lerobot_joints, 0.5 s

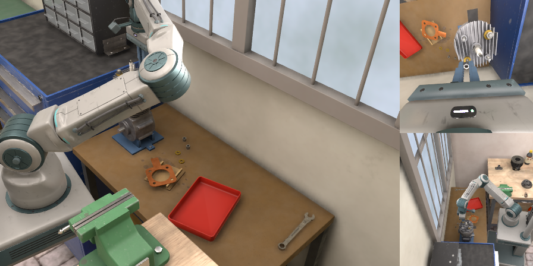R joints 32 66 105 104 -62 98 -108, 481 178 300, 0 1 -100, -9 100 1, 12. Torso joints 503. Base. Camera -38 -881 943, 45 65 -61, 83 -56 2
{"j1.pos": 32.1, "j2.pos": 65.7, "j3.pos": 105.3, "j4.pos": 103.5, "j5.pos": -62.3, "j6.pos": 97.5, "j7.pos": -108.5, "grip.pos": 11, "t1.pos": 502.6, "forward.pos": 0.0, "left.pos": 0.0, "turn_left.pos": 0.0}

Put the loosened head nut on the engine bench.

{"j1.pos": 43.8, "j2.pos": 62.8, "j3.pos": 100.7, "j4.pos": 100.9, "j5.pos": -60.8, "j6.pos": 93.8, "j7.pos": -96.4, "grip.pos": 0, "t1.pos": 502.2, "forward.pos": 0.0, "left.pos": 0.0, "turn_left.pos": 0.0}
